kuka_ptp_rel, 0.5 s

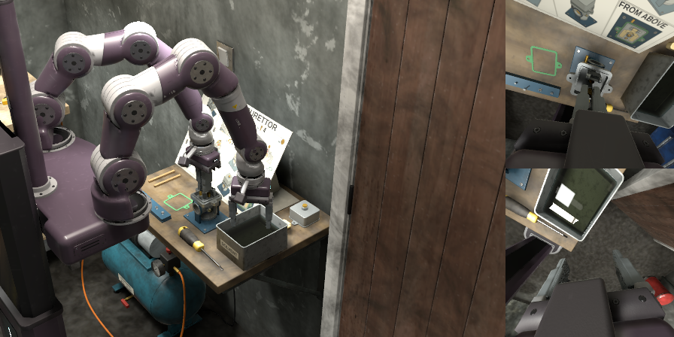R joints 15 13 43 102 0 21 -60, 373 -272 183, 1 0 -100, 70 -71 0, 79. L joints -28 36 36 83 0 24 36, 421 1 124, 1 -1 -100, 14 -99 1, 9. Torso joints 860. Base. Camera -500 -1341 1255, 53 64 -55, 77 -63 0

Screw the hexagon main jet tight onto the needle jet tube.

R: PTP_REL {A1 -0.17, A2 -0.04, A3 0.00, A4 0.03, A5 -0.12, A6 0.00, A7 0.28}
L: PTP_REL {A1 -0.02, A2 -0.15, A3 0.12, A4 0.24, A5 -0.22, A6 -0.48, A7 -62.27}
L: GRIP(0.0)
